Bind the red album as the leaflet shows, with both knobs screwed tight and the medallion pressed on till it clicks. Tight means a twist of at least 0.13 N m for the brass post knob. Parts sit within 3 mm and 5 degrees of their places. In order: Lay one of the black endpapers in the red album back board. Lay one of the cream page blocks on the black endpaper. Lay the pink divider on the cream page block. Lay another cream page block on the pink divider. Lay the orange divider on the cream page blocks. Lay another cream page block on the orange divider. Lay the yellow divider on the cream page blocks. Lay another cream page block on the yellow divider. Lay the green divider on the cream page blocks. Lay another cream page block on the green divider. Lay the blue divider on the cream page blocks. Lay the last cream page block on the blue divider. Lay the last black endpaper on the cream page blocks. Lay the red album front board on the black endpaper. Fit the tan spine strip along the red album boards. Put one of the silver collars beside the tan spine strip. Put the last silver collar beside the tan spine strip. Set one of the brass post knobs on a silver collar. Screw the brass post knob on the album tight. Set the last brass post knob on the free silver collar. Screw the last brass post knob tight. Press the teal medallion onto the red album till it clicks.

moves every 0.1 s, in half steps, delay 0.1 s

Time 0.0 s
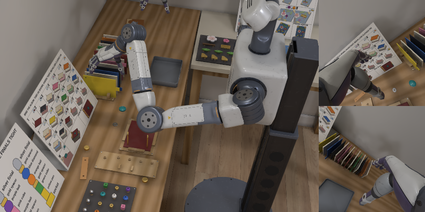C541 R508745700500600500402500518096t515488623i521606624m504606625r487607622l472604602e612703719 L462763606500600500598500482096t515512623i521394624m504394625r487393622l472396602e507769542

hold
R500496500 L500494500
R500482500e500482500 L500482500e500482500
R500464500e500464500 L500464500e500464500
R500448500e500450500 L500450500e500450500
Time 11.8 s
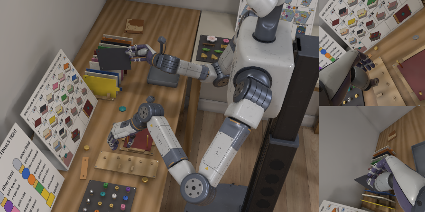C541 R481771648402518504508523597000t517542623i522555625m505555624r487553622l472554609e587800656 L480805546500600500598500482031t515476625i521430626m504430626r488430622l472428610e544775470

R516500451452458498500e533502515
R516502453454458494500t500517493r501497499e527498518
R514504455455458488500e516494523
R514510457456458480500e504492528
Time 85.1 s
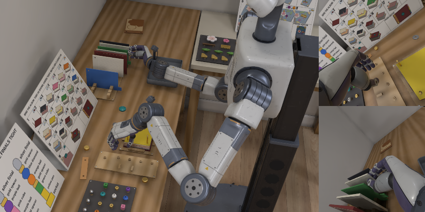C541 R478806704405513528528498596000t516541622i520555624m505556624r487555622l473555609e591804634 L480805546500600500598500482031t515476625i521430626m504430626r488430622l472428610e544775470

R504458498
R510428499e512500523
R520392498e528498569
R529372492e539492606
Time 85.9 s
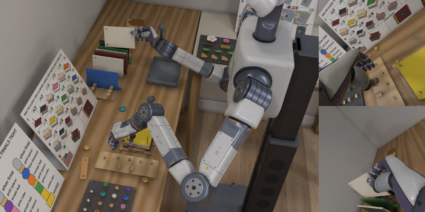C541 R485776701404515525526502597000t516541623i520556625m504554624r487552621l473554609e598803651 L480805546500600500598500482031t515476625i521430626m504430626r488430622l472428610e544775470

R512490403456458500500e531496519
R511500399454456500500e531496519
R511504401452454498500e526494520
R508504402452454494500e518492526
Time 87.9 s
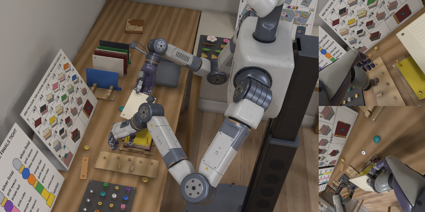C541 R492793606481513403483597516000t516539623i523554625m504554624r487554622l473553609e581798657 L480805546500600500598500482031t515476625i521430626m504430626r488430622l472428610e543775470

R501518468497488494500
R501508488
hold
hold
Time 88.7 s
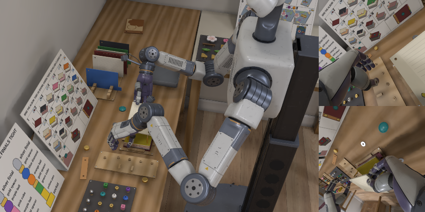C541 R492798597493510401489599511000t515540623i521555625m504554624r487553622l473553609e576797653 L480805546500600500598500482031t515476625i521430626m504430626r488430622l472428610e544775470

R500520500493506489500e507498517
R500518500495504492500
R502516500497502494500
R500514500
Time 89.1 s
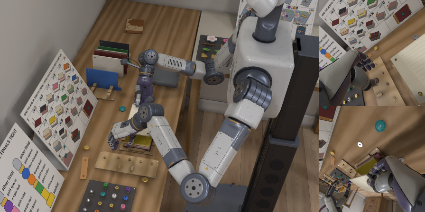C541 R492802597491507401495600507000t515540623i521555625m504554624r487553622l473553609e577797656 L480805546500600500598500482031t515476625i521430626m504430626r488430622l472428610e544775470

R500518500
R500516500
R500514500
hold
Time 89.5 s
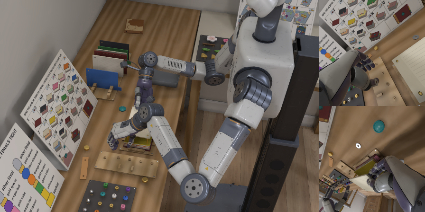C541 R492805597490506401496600507000t515540623i521555625m504554624r487553622l473553609e578797655 L480805546500600500598500482031t515476625i521430626m504430626r488430622l472428610e543775470

hold
hold
R502510500
R502520500t500515494i499490496m500497499
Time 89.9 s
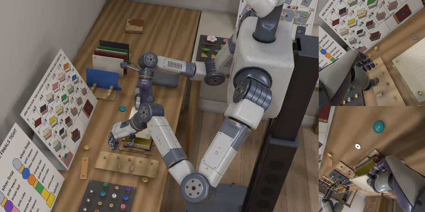C541 R492805597490506401496600507000t515540623i521555625m504554624r487553622l473553609e578798655 L480805546500600500598500482031t515476625i521430626m504430626r488430622l472428610e543775470

R500528500502500500500t500505499i500497499m500499500r500499500
R498526500506500499500t500499500i500501500m500501500r500501500l500501500
R498518498517498493500t500498500i500502500m500502500r500503500l500503500
R498508498525496488500t500501499i500501500m500501500r500501500l500501500
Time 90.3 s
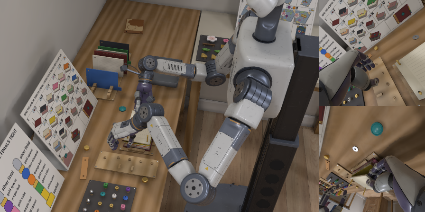C541 R492811597491509401497600509003t515538624i521556625m504555625r487554622l473553609e579798655 L480805546500600500598500482031t515476625i521430626m504430626r488430622l472428610e543775470

R498500500531494487500t500499500i500502500m500502500r500502500l500502500
R500498504533494487500t500499500
R503496516525496490500i500501500
R505494533512498495500
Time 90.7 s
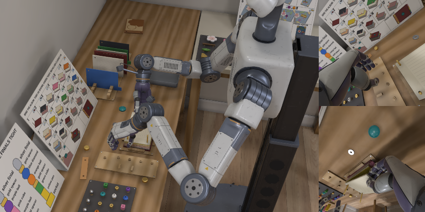C541 R492812597496530405505595530006t515537623i521558625m504557625r487557622l473556609e572795656 L480805546500600500598500482031t515476625i521430626m504430626r488430622l472428610e543775470

R507484555498500500500
R508472573489502507500
R509468583490512521500m500501500r500504500l500505500
R511470581495522534500r500503500
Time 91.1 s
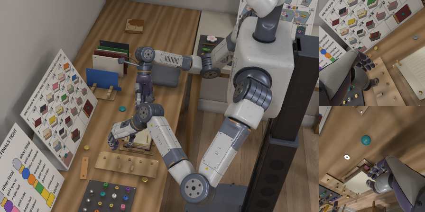C541 R494808608494529404503596528006t515536623i521558625m504558625r487557622l473556609e573793662 L480805546500600500598500482031t515476625i521430626m504430626r488430622l472428610e544775470

R513474577500532544500t500499500i500501500l499504500
R514476575504538551500t500498500r501500499
R514480573506540553500t500503500i500498500m500499500
R512482573506540553500t500498501i500501501m500501501
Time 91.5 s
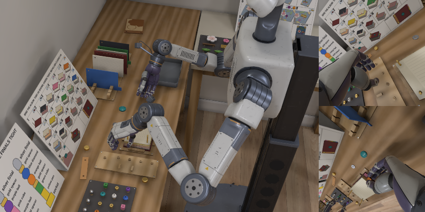C541 R495803624466523409481593531008t515535623i521559625m504559625r487559622l472561609e591796668 L480805546500600500598500482031t515476625i521430626m504430626r488430622l472428610e544775470

R512484573506540551500t500504499i500498499m500499500
R510486573510542547500t500499501i500501500m500500501
R507490577521542540500
R503496581531544533500
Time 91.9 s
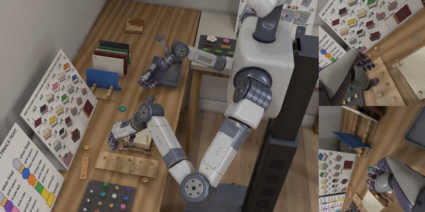C541 R496799639437512423462581544006t515537624i521558625m504558626r488559621l472561609e613798664 L480805546500600500598500482031t515476625i521430626m504430626r488430622l472428610e544775470

R499500582538546527500t500499500m500500499
R497502582540548526500
R497504582542548524500e515516415
R495506584542548522500e506512430
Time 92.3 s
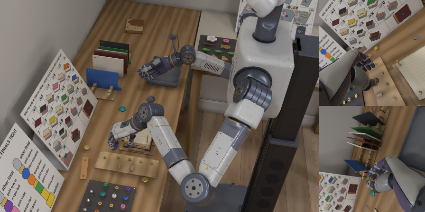C541 R495798656415515449466559573008t515536624i521558625m504558625r488559621l472561609e623800652 L480805546500600500598500482031t515476625i521430626m504430626r488430622l472428610e544775470

R491510584541548516500e491510441
R487512585541550512500e469514435
R481516585542550506500e448516429
R477520582540552501500e430516428
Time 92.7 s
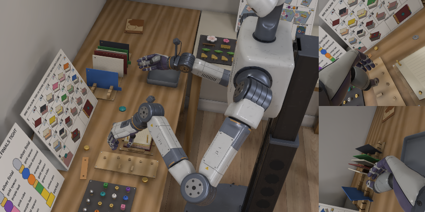C541 R493800674403515483488531594008t515535624i521559625m504558625r488559621l472561609e622803641 L480805546500600500598500482031t515476625i521430626m504430626r488430622l472428610e544775470

R471522582540552499500e417512439
R467522577538550499500e411508462
R467518561530538499500e424504494
R471512540520526500500e446500517
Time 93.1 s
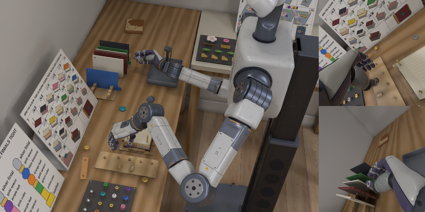C541 R488804692403515519520505598008t515535624i521559625m504558625r488559621l472561609e608805630 L480805546500600500598500482031t515476625i521430626m504430626r488430622l472428610e544775470

R480506520510514501500
R491500507504506500500
hold
hold
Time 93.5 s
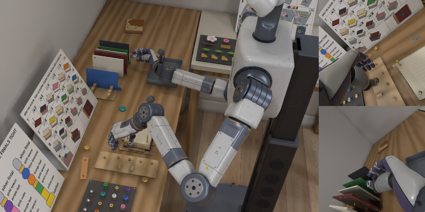C541 R485805696405514528528499596008t515535624i521559625m504558625r488559621l472561609e601805633 L480805546500600500598500482031t515476625i521430626m504430626r488430622l472428610e544775470

hold
R492502501
R482502502
R469504505
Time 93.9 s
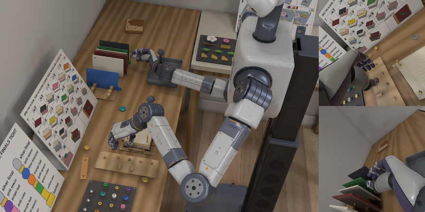C541 R485805696405514528528499596008t515535624i521559625m504558625r488559621l472561609e601805633 L480805546500600500598500482031t515476625i521430626m504430626r488430622l472428610e544775470

R463502505
R467504505
R476502504m500501500r500498500l500498500
Rt500506498i500497499m500499500
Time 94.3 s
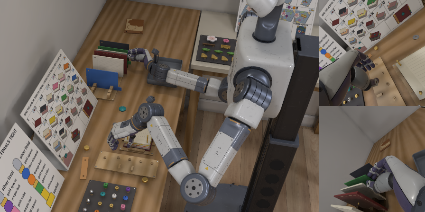C541 R478806697405514528528499596008t515535624i521559625m504558625r488559621l472561609e595804634 L480805546500600500598500482031t515476625i521430626m504430626r488430622l472428610e544775470

Rt500501500i500499500m500501500
R500500500t501508498i500496499m500498500
Rt501514495i500493497m500497498
Rt502519492i499490496m500494498
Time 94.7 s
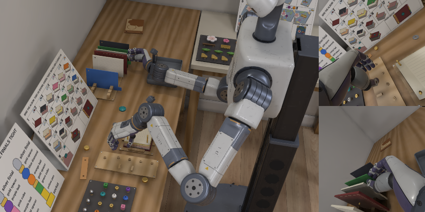C541 R477806697405514528528499596002t516540623i521556625m504558625r488557621l472559609e593804634 L480805546500600500598500482031t515476625i521430626m504430626r488430622l472428610e544775470

Rt501514494m500496498r500496500l500496500
Rt502514494i499490496
R500498500t502514494i500489496m501496499r500496499
R500494500t502515494l501499500
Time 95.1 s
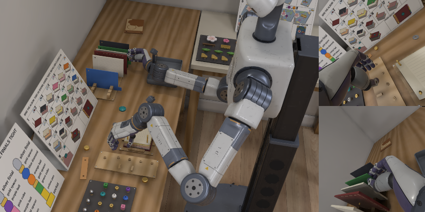C541 R477806697405514528528499596000t515543622i520556624m504556624r488556622l472556609e593804634 L480805546500600500598500482031t515476625i521430626m504430626r488430622l472428610e544775470

R500482500
R504454498t502516493m500496498e505502510
R510424497e513500535
R520392496e524496576
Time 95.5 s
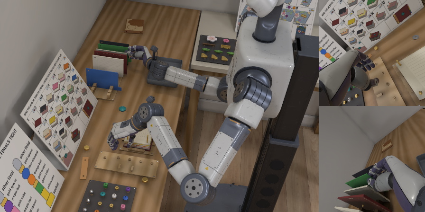C541 R478800697405514528528499596000t516542623i521555624m504556624r488555621l473556609e593804635 L480805546500600500598500482031t515476625i521430626m504430626r488430622l472428610e544775470

R531376495e525488603
R533378487496496500500e519486586
R530394472488490501500e508490549
R522432450474480502500e509496517
